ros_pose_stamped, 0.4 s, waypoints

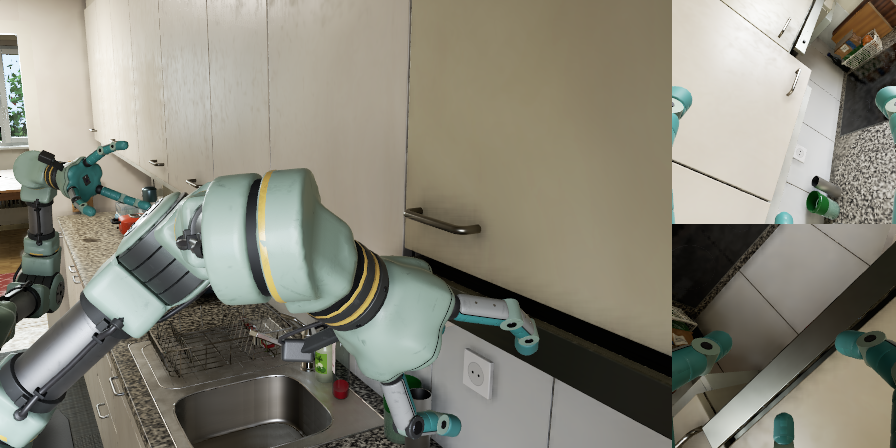R 477 -550 1517, 80 14 -58, 54 27 80, 88, tips 0 -52 147, 45 26 147, -45 26 147. L 336 322 1549, 57 -82 -7, -76 -50 -41, 142, tips 0 82 147, 71 -41 147, -71 -41 147. Camera 154 -924 1747, 46 86 -22, 88 -47 0
right_pose: {position: {x: 0.4774, y: -0.5497, z: 1.5173}, orientation: {x: 0.512, y: 0.728, z: 0.322, w: 0.322}}
right_gripper: {position: 0.0877}
right_thumb: {thumb_x: 0.0000, thumb_y: -0.0520, thumb_z: 0.1467}
right_index: {index_x: 0.0449, index_y: 0.0258, index_z: 0.1469}
right_middle: {middle_x: -0.0449, middle_y: 0.0258, middle_z: 0.1469}
left_pose: {position: {x: 0.3355, y: 0.3221, z: 1.5488}, orientation: {x: 0.563, y: -0.467, z: 0.657, w: 0.181}}
left_gripper: {position: 0.1421}
left_thumb: {thumb_x: 0.0000, thumb_y: 0.0820, thumb_z: 0.1466}
left_index: {index_x: 0.0711, index_y: -0.0411, index_z: 0.1465}
left_middle: {middle_x: -0.0711, middle_y: -0.0411, middle_z: 0.1465}

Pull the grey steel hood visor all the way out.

right_pose: {position: {x: 0.5384, y: -0.5955, z: 1.4963}, orientation: {x: 0.583, y: 0.580, z: 0.401, w: 0.404}}
right_gripper: {position: 0.0884}
right_thumb: {thumb_x: 0.0000, thumb_y: -0.0529, thumb_z: 0.1467}
right_index: {index_x: 0.0455, index_y: 0.0254, index_z: 0.1467}
right_middle: {middle_x: -0.0455, middle_y: 0.0254, middle_z: 0.1467}
left_pose: {position: {x: 0.3359, y: 0.3217, z: 1.5486}, orientation: {x: 0.563, y: -0.467, z: 0.658, w: 0.181}}
